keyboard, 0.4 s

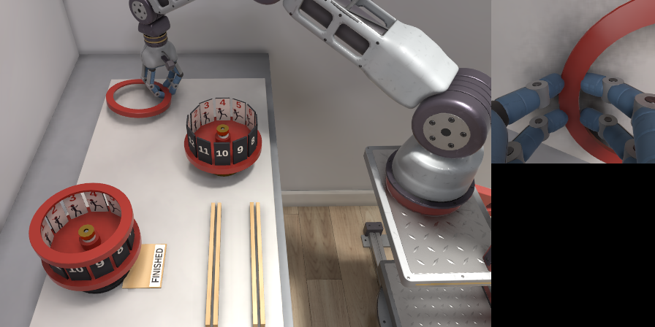R -230 762 1034, 0 100 0, -84 0 -54, 13, tips 19 -15 146, 18 14 145, -18 13 146, -18 -13 146. Base. Camera 807, 0 72 70, 100 0 0

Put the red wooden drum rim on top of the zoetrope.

> d4 r66 s4 x13
